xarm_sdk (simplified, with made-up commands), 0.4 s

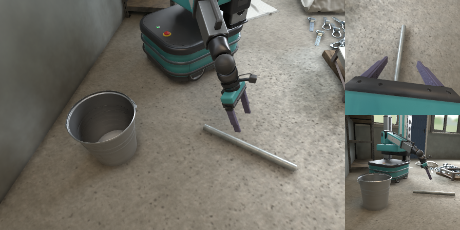R 254 699 198, -18 42 -89, 92 40 0, 105. Camera 797 1017 927, -34 -54 -77, -83 56 -3
arm.set_servo_cartesian([254.5, 699.4, 198.0, 179.7, -26.8, 113.6])
arm.set_gripper_position(697)

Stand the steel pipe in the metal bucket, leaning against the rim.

arm.set_servo_cartesian([242.1, 696.7, 175.5, 179.8, -26.9, 113.7])
